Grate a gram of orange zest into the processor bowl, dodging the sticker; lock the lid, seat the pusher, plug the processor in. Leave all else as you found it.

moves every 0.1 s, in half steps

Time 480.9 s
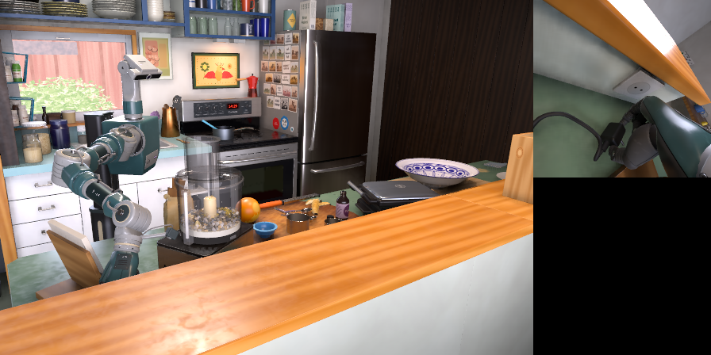C516 R415640464485599499508500400024t515518624i515570625m506545563r490543555l478542551e357575544

R492504497498504528500m500499501r500500501
R492504497498504528500t500507499l501499501
R492504497497504527500
R493502500
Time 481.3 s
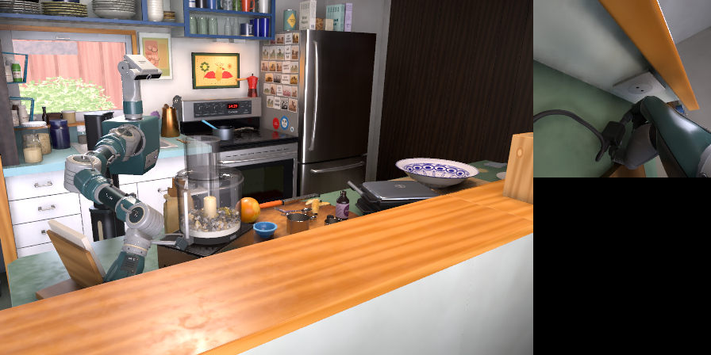C516 R413641463466594498506500400024t515519624i515570625m506544563r490543557l478541551e366579544

R495502504498502506500
Ri501494499
Rm500500501
Rt500507499
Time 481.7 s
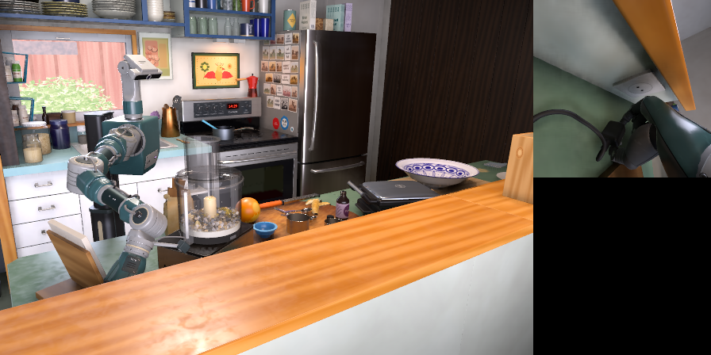C516 R413641463464593498505500400024t515519624i516570625m506544564r490543557l478541552e366579544

hold
hold
hold
hold
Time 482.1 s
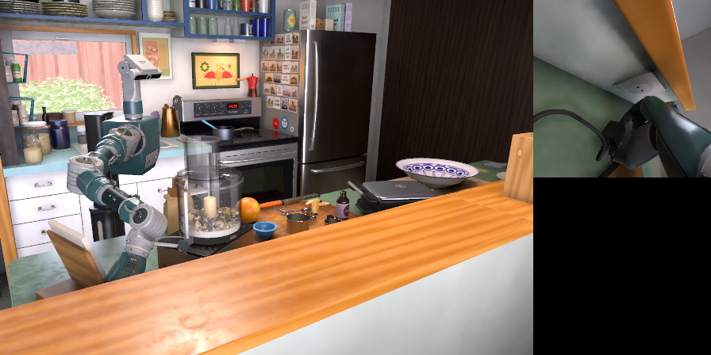C516 R413641463464593498505500400024t516519624i516570625m506544564r490543557l478541552e366579544

hold
hold
hold
hold
